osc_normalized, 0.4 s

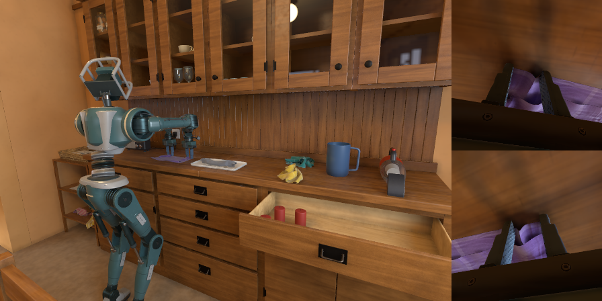R 559 -128 198, 0 0 -100, -15 -99 0, 35. L 582 85 198, 1 0 -100, -7 -100 0, 37. Base. Camera -851 -1266 599, 85 50 -20, 50 -87 -3

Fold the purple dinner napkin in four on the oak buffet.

[0.008, 0.035, 0.000, 0.001, -0.003, 0.000, 0.53, -0.003, -0.031, 0.003, 0.002, 0.001, 0.002, 0.54, 0.000, 0.000, 0.000]
